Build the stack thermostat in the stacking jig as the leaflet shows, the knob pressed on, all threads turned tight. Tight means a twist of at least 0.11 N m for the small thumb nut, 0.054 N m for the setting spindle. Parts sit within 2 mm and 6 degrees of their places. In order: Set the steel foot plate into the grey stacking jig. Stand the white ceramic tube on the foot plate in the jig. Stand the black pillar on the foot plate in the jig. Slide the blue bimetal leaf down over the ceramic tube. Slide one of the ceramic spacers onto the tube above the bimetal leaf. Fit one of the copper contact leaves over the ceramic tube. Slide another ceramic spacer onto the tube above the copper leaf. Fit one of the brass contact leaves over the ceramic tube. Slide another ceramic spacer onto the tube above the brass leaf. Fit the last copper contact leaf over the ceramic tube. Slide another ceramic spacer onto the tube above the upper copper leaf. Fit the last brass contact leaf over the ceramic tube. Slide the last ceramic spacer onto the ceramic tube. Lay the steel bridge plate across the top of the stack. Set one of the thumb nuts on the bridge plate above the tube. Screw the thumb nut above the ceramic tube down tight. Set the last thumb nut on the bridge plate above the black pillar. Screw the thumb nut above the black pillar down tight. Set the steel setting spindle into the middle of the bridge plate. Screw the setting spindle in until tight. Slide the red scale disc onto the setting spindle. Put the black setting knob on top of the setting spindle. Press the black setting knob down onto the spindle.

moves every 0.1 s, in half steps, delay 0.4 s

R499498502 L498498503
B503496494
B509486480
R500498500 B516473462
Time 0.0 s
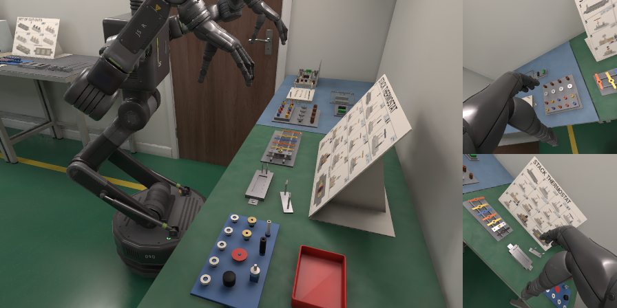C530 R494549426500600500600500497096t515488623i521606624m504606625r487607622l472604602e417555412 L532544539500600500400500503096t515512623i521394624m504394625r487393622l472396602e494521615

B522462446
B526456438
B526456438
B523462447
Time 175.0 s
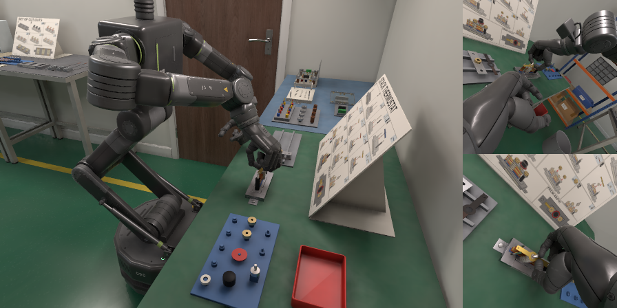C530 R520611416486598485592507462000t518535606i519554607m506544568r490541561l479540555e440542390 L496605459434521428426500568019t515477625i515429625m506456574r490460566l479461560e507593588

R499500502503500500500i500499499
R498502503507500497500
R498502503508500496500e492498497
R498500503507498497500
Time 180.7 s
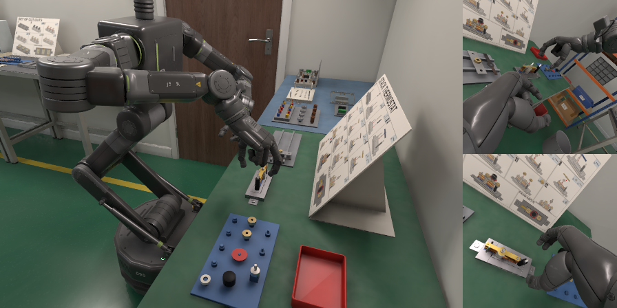C530 R514599401500600500591500459053t515515624i524583625m506582625r490540566l479539559e416541384 L496605458434521428426500568019t515477625i515429625m506456574r490460566l479461560e507593588

R460496405500518500500t500501500i500497500m500497500r499500500l500500501
R462494406498518499500t500503500i500496500r500500501l500500501
R462494406498518499500t500503500i500496500m500496500r500500501
R462496406499518502500i500499500m500499500l500500499
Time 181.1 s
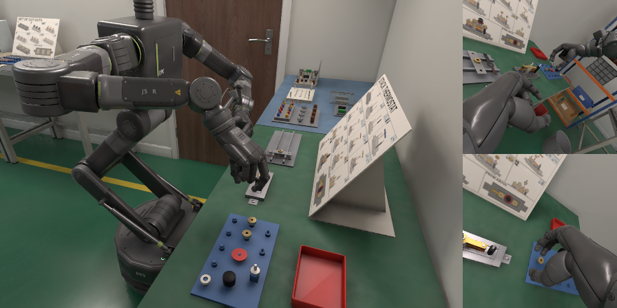C530 R507599383500600500586500450034t515523624i524572625m506572625r490540566l479539559e406543384 L496605459434521428426500568019t515477625i515429625m506456574r490460566l479461560e507593588

R462496409499518502500t500504499i500499499m500498499r500500497l500500498
R463494407500518500500t499500500i500499500m500499500r500500499l500499500
R464494410498516499500t500502500m500498500r500500499l500500499
R465496415498514499500i500499500m500499500r500501498l500501498
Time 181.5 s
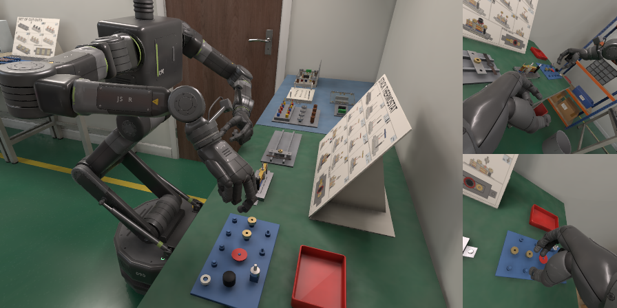C530 R499599364500600500580500440027t515526624i524568625m506567625r490540566l479539560e401544385 L496605459434521428426500568019t515477625i515429625m506456574r490460566l479461560e507593588

R470496429500510500500t500499500m500501500r500500501l500500501
R477500446500508500500
R486506465498506499500
R492518480497506500500e504496498
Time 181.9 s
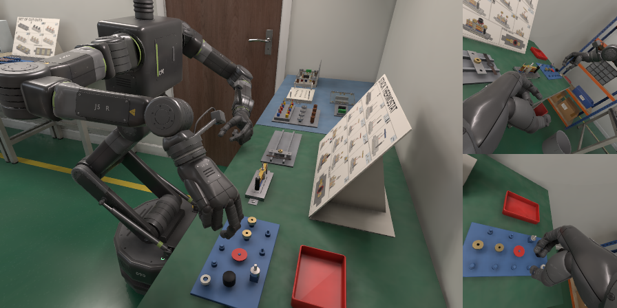C530 R493598348500600500573500432024t515528624i524567625m506566625r490540565l479539559e399544385 L496605459434521428426500568019t515477625i515429625m506456574r490460566l479461560e507593588

R494526491e506496499 Le500502497
R498526496500504500500
R497522500
R499512502500502500500
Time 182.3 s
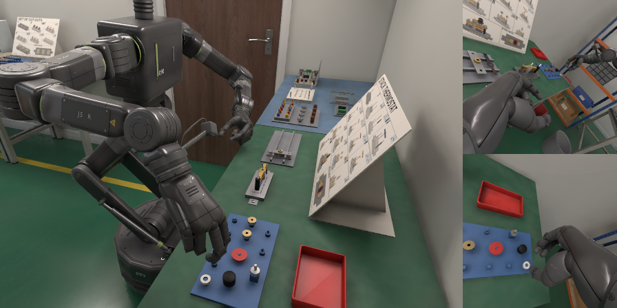C530 R488599336501600500569500427025t515527624i524566625m506567625r490540566l478539560e399544385 L495605459434521428426500568019t515477625i515429625m506456574r490460566l479461560e507593588

hold
hold
hold
hold
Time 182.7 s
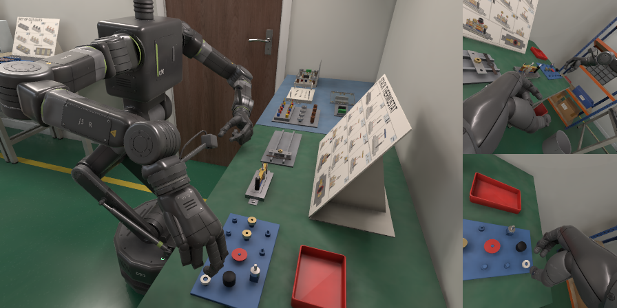C530 R488604335500600500567500426025t515527624i524566625m506567625r490540566l478539560e400544385 L496605459434521428426500568019t515477625i515429625m506456574r490460566l479461560e507593588

hold
R500496503
R500494503
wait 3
R499508502
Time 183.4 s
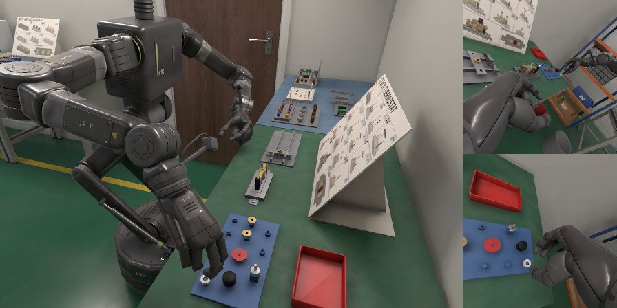C530 R488605335500600500567500426025t515527624i524566625m506567625r490540566l478539560e400544385 L496605459434521428426500568019t515477625i515429625m506456574r490460566l479461560e507593588

R499520502
R499534502
R500538503
R499538502
R499532502
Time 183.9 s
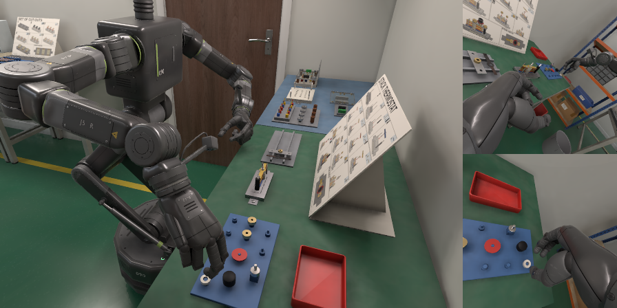C530 R488606335500600500567500426025t515527624i524566625m506567625r490540566l478539560e400544385 L495605459434521428426500568019t515477625i515429625m506456574r490460566l479461560e507593588

R499522502
R500512503t500502500m500498500
R500506503t500504500i500497500m500496500
Rm500496500
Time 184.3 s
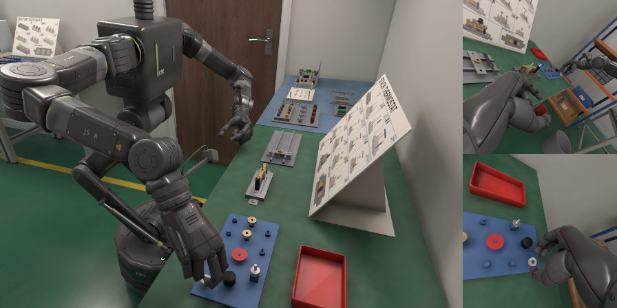C530 R488613335500600500567500426025t515527624i524566625m506567625r490540566l478539560e402545384 L496605459434521428426500568019t515477625i515429625m506456574r490460566l479461560e507593588

Rt500503500m500495500
Rt500503500i500497500m500495500
Rm500495500
Rt500503500i500497500m500495500
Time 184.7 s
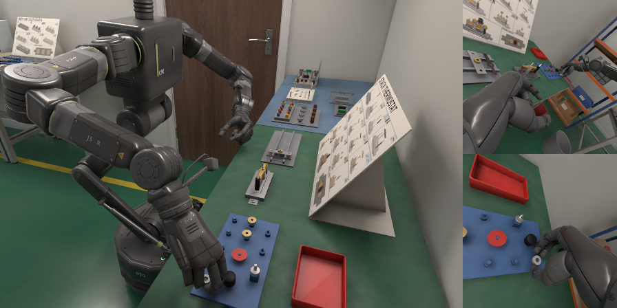C530 R488616335500600500567500426020t515529624i524565625m506564625r490540566l478539560e403546384 L496605459434521428426500568019t515477625i515429625m506456574r490460566l479461560e507593588

Rt500498501i500497501m500501500
Rt500498500i500497500
R498492503i500495500
R498484503
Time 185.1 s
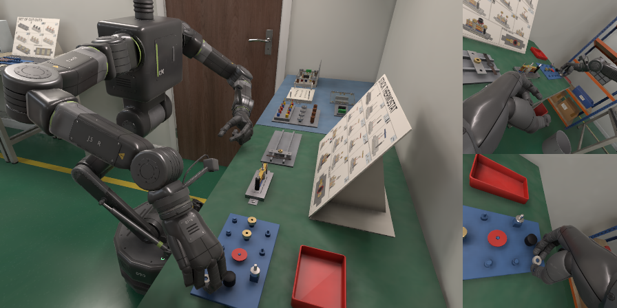C530 R488616335500600500567500426014t515531624i524561625m506559626r490540566l478539560e403546384 L496605459434521428426500568019t515477625i515429625m506456574r490460566l479461560e507593588

R499474502t500506499i499499499m500497499r500500499l501500499
R499468502t500507499i499499499r500500498l501500498
R499466502t500506499m500497499r500500497l501500497
R499468504t500504499r500500497
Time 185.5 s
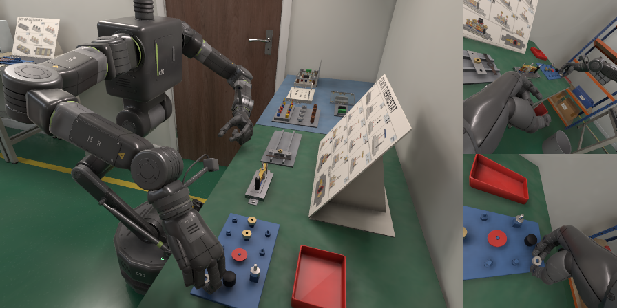C530 R488616335500600500567500426015t515530624i524558626m506561626r490540566l478539560e402546384 L496605459434521428426500568019t515477625i515429625m506456574r490460566l479461560e507593588

R500478503t500501501i501497501m500496501r500500502l500500502
Rt500501501
Rt500502501i500495500m500496500
Rt500504500i500495499m500495499
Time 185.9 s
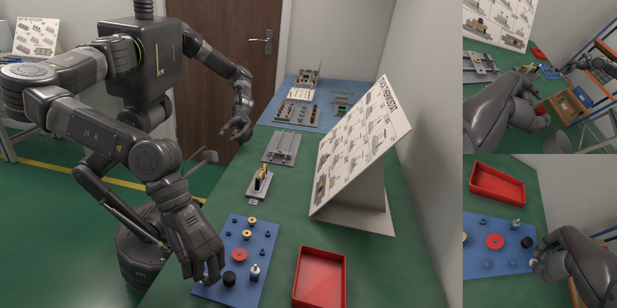C530 R488611335500600500567500426007t515536623i523557625m506558625r490540564l479539558e401545385 L495605459434521428426500568019t515477625i515429625m506456574r490460566l479461560e507593588

Rt500504500i500497500m500496500
R498496503t500494500i500509500m500508500
R498494503t500488500i500513500m500515500
R499490502t500488500i500514500m500514500
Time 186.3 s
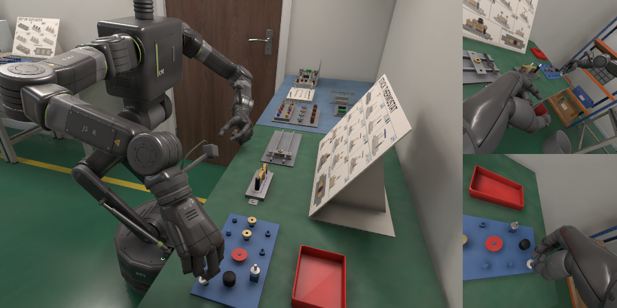C530 R488609335500600500567500426000t515538624i524553626m506553625r490540566l479539560e401545385 L496605459434521428426500568019t515477625i515429625m506456574r490460566l479461560e507593588

R499486502
R499482502
R499480502
R500482503
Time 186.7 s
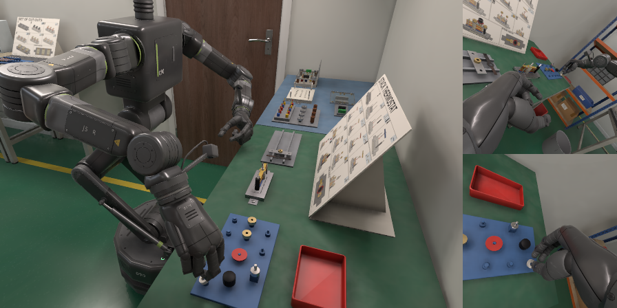C530 R488609335500600500567500426010t515534624i524558625m506559625r490540566l479539560e401545385 L496605459434521428426500568019t515477625i515429625m506456574r490460566l479461560e507593588

R500486503
hold
hold
hold
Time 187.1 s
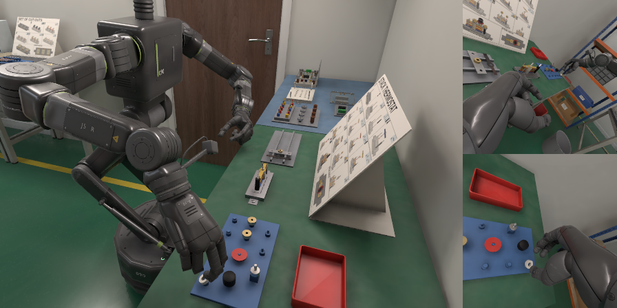C530 R488606335500600500567500426024t515527624i524567626m506567625r490540566l479539560e400545385 L496605459434521428426500568019t515477625i515429625m506456574r490460566l479461560e507593588

hold
Rt499495501i499506501m500496498
Rt499484502i497519502m499484486
Rt500471501i496530500m499479469
Rt501468498i493530497m500482461
Rt501477496i494519496m501493470
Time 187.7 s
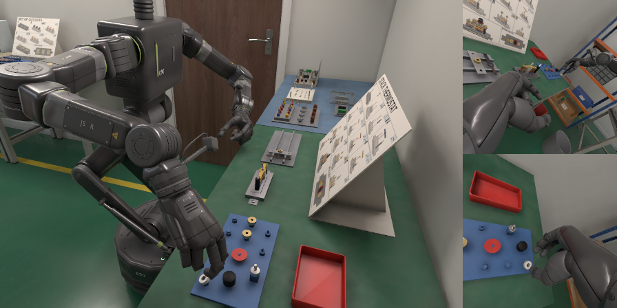C530 R488605335500600500567500426025t515527624i524567626m506567625r490540566l479539560e400544385 L496605459434521428426500568019t515477625i515429625m506456574r490460566l479461560e507593588

Rm501500483
Rm501501492
Rm500500496
Rt500508502i500498501m500500498
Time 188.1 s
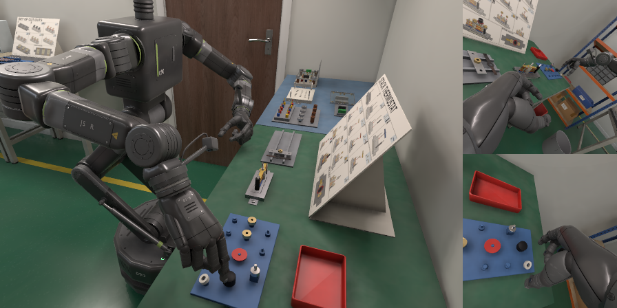C530 R488605335500600500567500426062t515495625i518601625m505543587r490540566l479539560e400544385 L496605459434521428426500568019t515477625i515429625m506456574r490460566l479461560e507593588

Rt500514502i500492502
Rt500515500i500489502
Rt499511495i499488500
Rt499509489i499489494
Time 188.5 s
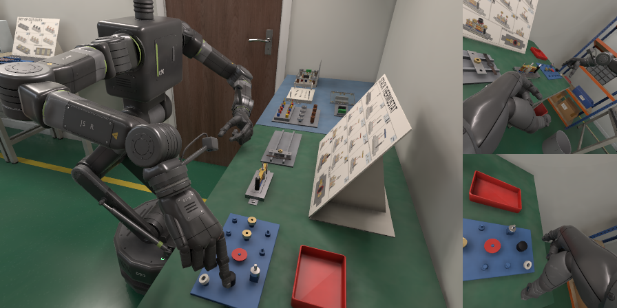C530 R488605335500600500567500426071t515488623i516606624m506543575r490540566l479539560e400544385 L496605459434521428426500568019t515477625i515429625m506456574r490460566l479461560e507593588

Rt501511484i500490489
Rt501510487i501489483
Rt501512492i501490488
Rt501510497i502490494
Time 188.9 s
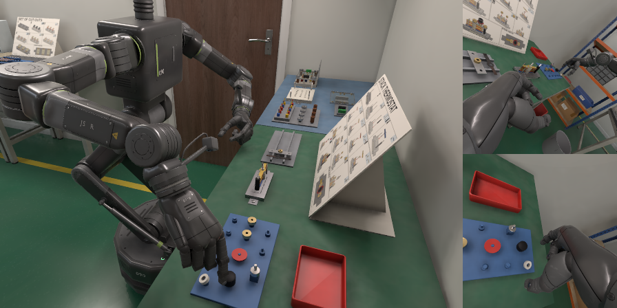C530 R488605335500600500567500426046t515506622i515591625m506544574r490540566l479539560e400544385 L496605459434521428426500568019t515477625i515429625m506456574r490460566l479461560e507593588

Rt500501499i500501501
Rt500502499i500500499m500500498r500500498l500501498
Rt500500501i500495499m500499500r500500501l500501500
Rt500501500i500494499m500500501r500500501l500500501
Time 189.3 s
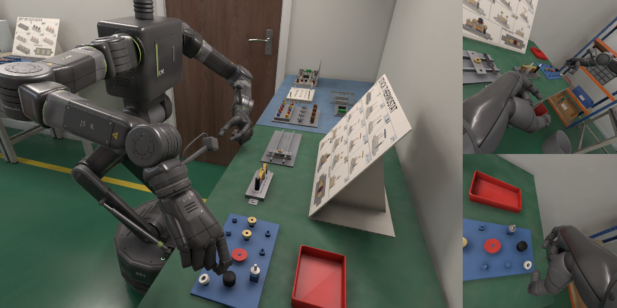C530 R488605335500600500567500426024t516520607i516576608m506544574r490540566l479539560e400544385 L496605459434521428426500568019t515477625i515429625m506456574r490460566l479461560e507593588

Rt500499500i500499500m500500501
Rt500503499i500499499m500500499r500500499l500500499
Rt500501500i500499500m500501500r499500500l501500500
Rt500499500m500501500
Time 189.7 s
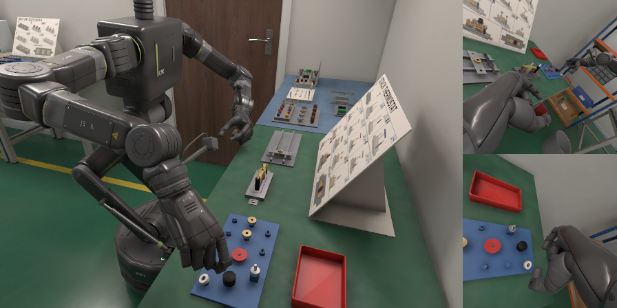C530 R488605335500600500567500426019t517523606i517571608m506543574r490540566l479540559e400544385 L496605459434521428426500568019t515477625i515429625m506456574r490460566l479461560e507593588

Rt500501500i500497500m500500498r500501498l500500498
Rt500501500i500499500m500499500r500501500l500499500
Rt500503499i500497499m500499498r500500499l500500499
R499498502t501500500i500501500m500500501r500500501l500500501
R500500503
R500502503r500500501
R500502503m500500501
R499502502
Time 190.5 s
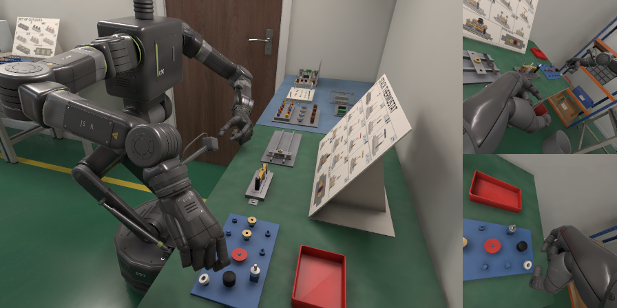C530 R488605335500600500567500426015t517526606i517567607m506543573r490540565l479539559e400544385 L496605459434521428426500568019t515477625i515429625m506456574r490460566l479461560e507593588

R500504500
R502504501
R500506503
R500506503
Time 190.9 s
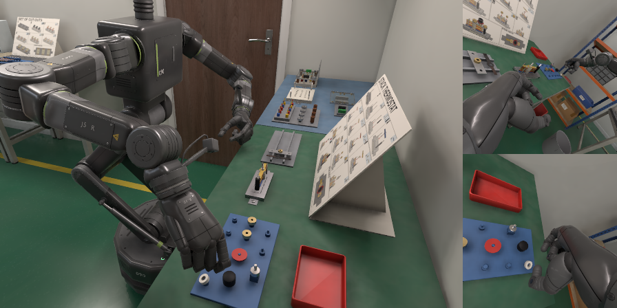C530 R488606335500600500567500426016t517525606i517569607m506543574r490540566l478539559e400545385 L496605459434521428426500568019t515477625i515429625m506456574r490460566l479461560e507593588

R500506503
R502504501
R502504501
R500504503
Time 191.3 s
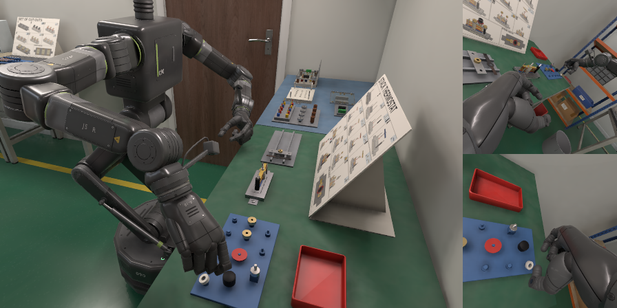C530 R488607335500600500567500426016t517525606i517569607m506543574r490540566l478539559e401545385 L496605459434521428426500568019t515477625i515429625m506456574r490460566l479461560e507593588

R500504503
R500504503
hold
R500502503
